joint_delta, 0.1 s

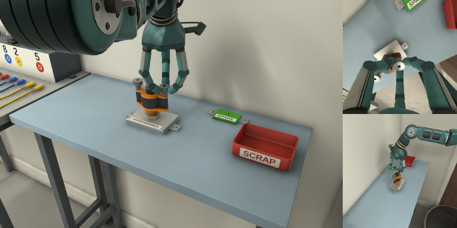R joints -24 16 81 10 -60 163, 488 196 111, -3 -3 -100, -78 -62 4, 20, tips 0 -19 153, 15 9 152, -16 9 153. Torso joints 831. Base. Camera 54 -204 393, 64 56 -52, 66 -75 -1

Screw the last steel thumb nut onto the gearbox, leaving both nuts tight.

R511505496559477401501t500498500i500500500m500500500 B500500500
